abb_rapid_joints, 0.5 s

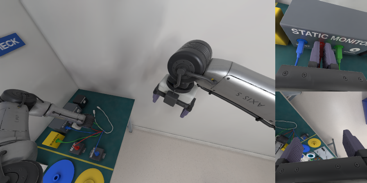R joints 108 8 -85 93 -72 96 -93, 445 62 453, 0 0 -100, 0 -100 0, 94. L joints 55 80 -115 111 37 -103 -10, 189 603 59, -35 83 -44, 92 39 0, 11. Torso joints 384. Base. Camera 223 45 749, 53 37 -76, 58 -82 0
T_ROB_R: MoveAbsJ [107.9,8.3,-84.9,93.2,-71.8,96.4,-93.3], vmax, fine, tool0;
T_ROB_R: g_MoveTo 94.0;
T_ROB_L: MoveAbsJ [55.1,79.8,-115.4,111.3,36.8,-102.7,-9.7], vmax, fine, tool0;
T_ROB_L: g_MoveTo 11.1;
Set_torso [383.8];
Set_base [0.0,0.0,0.0];

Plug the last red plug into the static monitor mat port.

T_ROB_R: MoveAbsJ [107.8,8.1,-84.9,93.1,-71.8,96.3,-93.2], vmax, fine, tool0;
T_ROB_L: MoveAbsJ [55.0,81.4,-115.4,110.9,36.0,-102.1,-10.9], vmax, fine, tool0;
T_ROB_L: g_MoveTo 0.1;
Set_base [-0.1,-0.1,-0.1];
